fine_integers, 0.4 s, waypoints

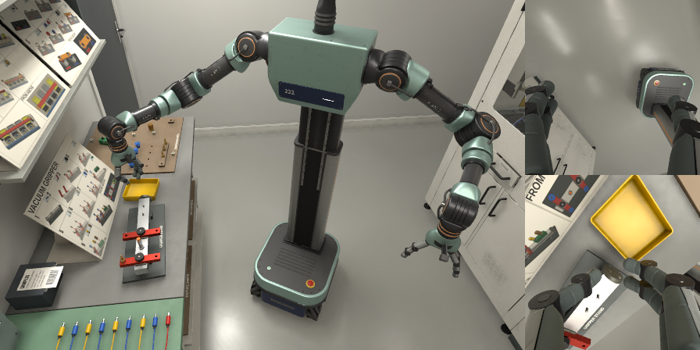R 446 -587 141, -5 2 -100, -97 25 5, 25, tips 0 -21 145, 12 20 147, -12 20 146. L 378 501 139, 0 0 -100, 0 -100 0, 126, tips 0 75 145, 12 -74 147, -12 -74 147. Base. Camera 1158 269 1046, -69 -29 -66, -40 92 1
44572,-58709,14096,19075,-24628,-652,2470,0,-2144,14532,1152,2035,14692,-1152,2038,14647,37765,50150,13883,31415,-6,-36,12610,0,7514,14544,1151,-7408,14653,-1152,-7408,14653,0,0,0

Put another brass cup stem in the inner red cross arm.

44558,-58632,14121,19074,-24627,-632,2488,0,-2140,14532,1152,1964,14683,-1152,2018,14633,37747,50181,13884,31418,-1,-30,12610,0,7514,14544,1151,-7408,14653,-1152,-7408,14653,-5443,2024,-2023
